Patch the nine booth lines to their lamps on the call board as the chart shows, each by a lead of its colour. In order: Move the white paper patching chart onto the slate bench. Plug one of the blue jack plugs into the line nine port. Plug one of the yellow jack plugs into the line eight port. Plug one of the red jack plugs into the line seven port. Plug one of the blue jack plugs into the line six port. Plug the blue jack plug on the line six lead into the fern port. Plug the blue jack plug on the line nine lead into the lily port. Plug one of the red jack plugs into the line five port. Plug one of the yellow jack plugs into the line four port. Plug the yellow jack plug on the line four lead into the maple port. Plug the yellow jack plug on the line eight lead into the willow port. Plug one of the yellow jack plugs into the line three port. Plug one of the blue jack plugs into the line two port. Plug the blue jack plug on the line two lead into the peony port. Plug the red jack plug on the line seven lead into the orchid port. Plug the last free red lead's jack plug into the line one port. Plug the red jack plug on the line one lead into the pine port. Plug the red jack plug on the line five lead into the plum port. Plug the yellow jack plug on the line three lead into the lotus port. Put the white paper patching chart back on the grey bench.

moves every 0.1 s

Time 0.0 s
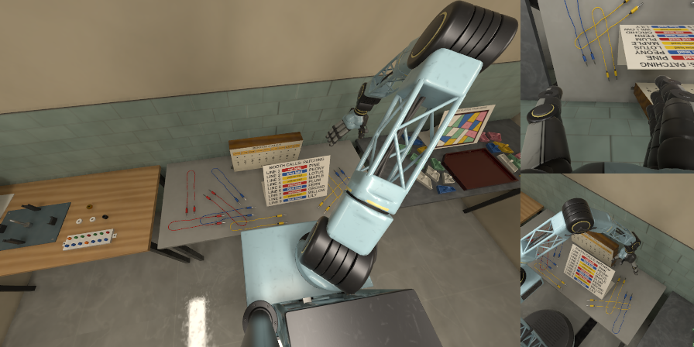C558 R618696431500600500401500487152t500408676i530590678m500590678r470590678e594546352

hold
B495500500
B482500500
B466500499
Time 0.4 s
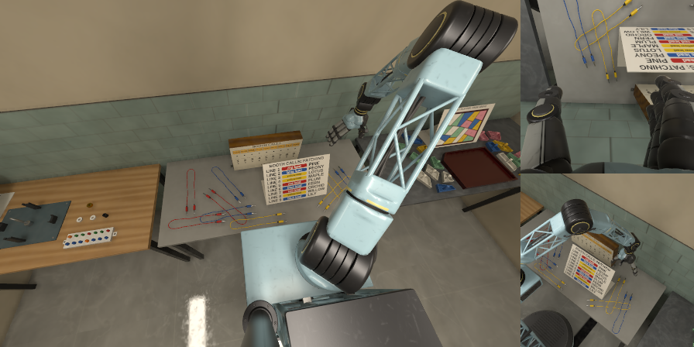C558 R618696430500600500401500487152t500408676i530590678m500590678r470590678e594546352

B454500499
B450500499
B455500499
B467500499
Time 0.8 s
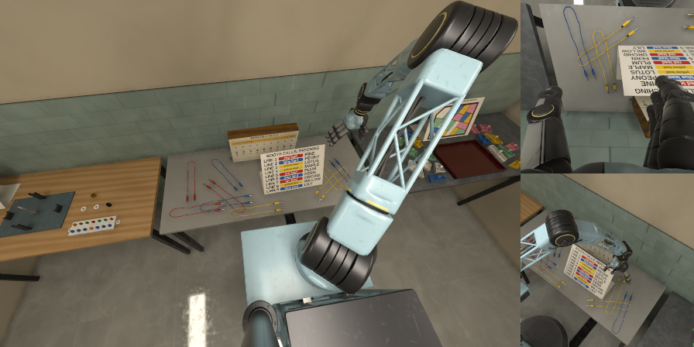C558 R618696431500600501401500487152t500408676i530590678m500590678r470590678e593546355

B483500500
hold
hold
hold
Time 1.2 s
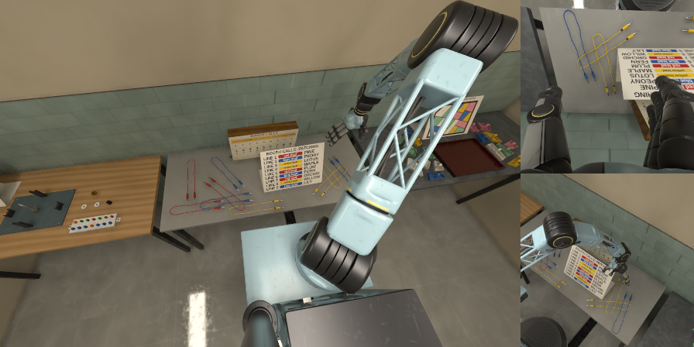C558 R618696431500600500401500486152t500408676i530590678m500590678r470590678e594546352

hold
hold
hold
hold
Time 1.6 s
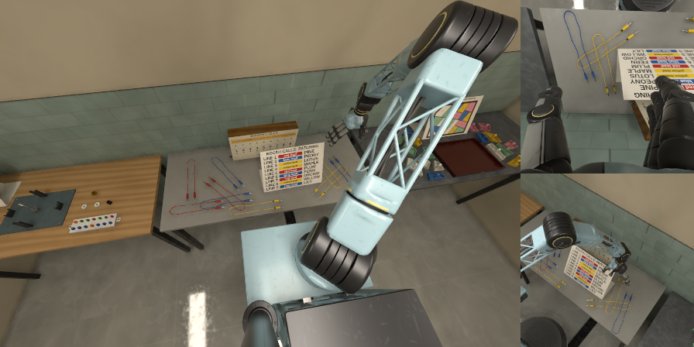C558 R618696431500600500401500487152t500408676i530590678m500590678r470590678e594546352

hold
hold
Ri500502499r500502499
Ri500510495r500510495
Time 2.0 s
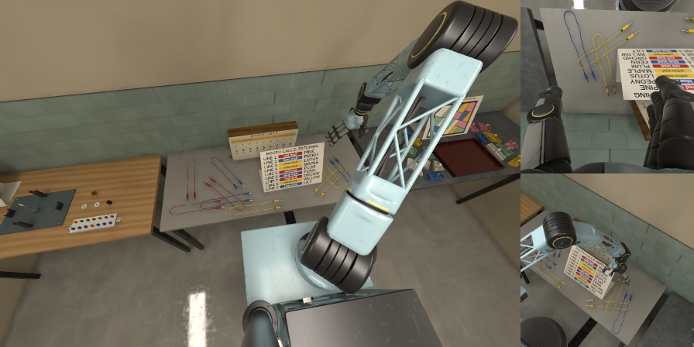C558 R618696431500600500401500487152t500408676i530591678m500590678r470591678e594546352

Ri500520490r500520490
Ri500523487r500523487
Ri500525484r500525484
Ri500516489r500516489
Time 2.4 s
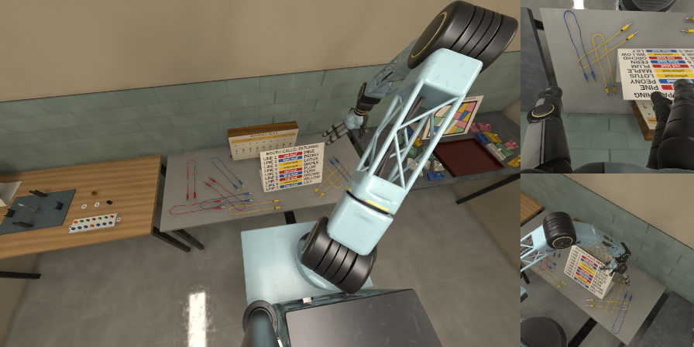C558 R618696431500600500401500487152t500407676i530618663m500590678r470618663e594546352

Ri500511491r500511491
hold
hold
R492500501500505498500t500503500i500501499m500497500r500501499
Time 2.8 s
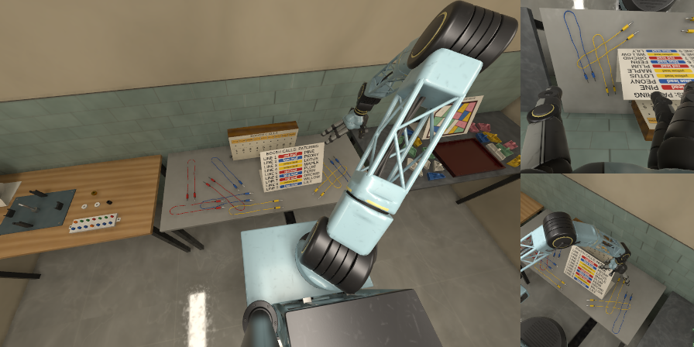C558 R618696431500600500401500487152t500407676i530625657m500590678r470625657e594546352

R483499503500510496500t500507500m500494500
R472500506500516493500t500510500m500491500e469494511
R465501507500520491500t500511500m500490500e467496512
R463501508499522491500t500510499m500489499e466499514
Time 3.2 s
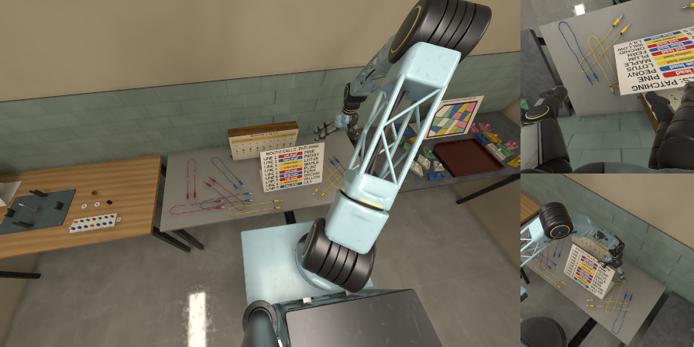C558 R607696433510599499401510512137t500419676i530625657m500579679r470625657e583544356

R461501508498524492500t500508499m500489499e467502515
R460501508498525492500t500507500m500490500e466505517
R457501508497526492500t500506500m500490500
R453501509496528492500t500507500m500489500
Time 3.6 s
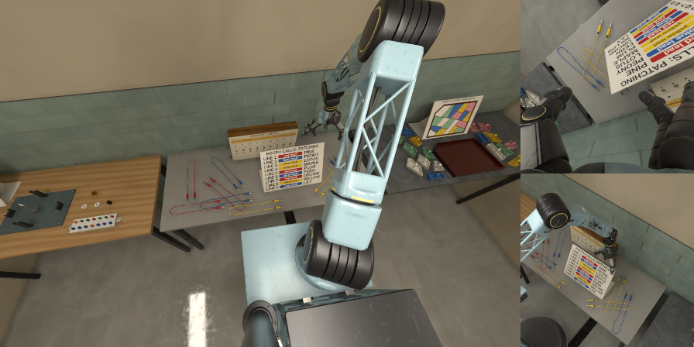C558 R590696437519598490414521546116t500427676i530625657m500566678r470625657e568545363

R449500511495531493500t500507500m500488500
R446500511493533493500t500508500m500488500
R445498510492534493500t500508500m500488500
R445497510491534494500t500509500m500488499
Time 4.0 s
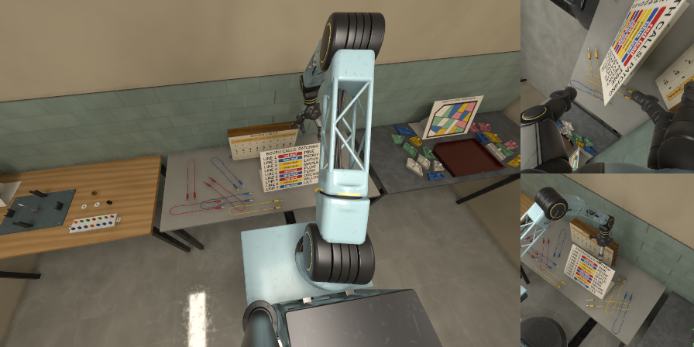C558 R567696441519594472447534578094t500435676i530625657m500552678r470625657e549554372

R449496509491531495500t500509500m500488494
R457497506491527496500t500509500m500488489
R468500504492521498500t500509500m500489485
R479504502495514499500t500509499m500490487
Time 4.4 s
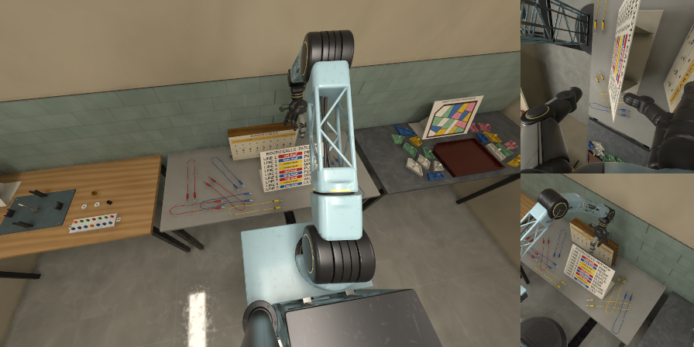C558 R551695443511589456479545587069t500444676i530625657m500536665r470625657e540565379

R489505501497508500500t500509498m500490492
R496503500t500510493m500490497
Rt500511489m500494500
Rt500511485m500495500
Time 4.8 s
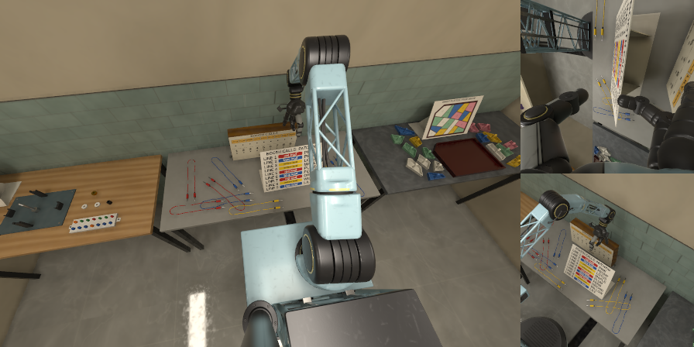C558 R549696443509588454484547587046t500457669i530625657m500526660r470625657e539568381

Rt500511487m500496500
Rt500510492
R500504500t500508497e502504500
R500510500t500507500e501511500
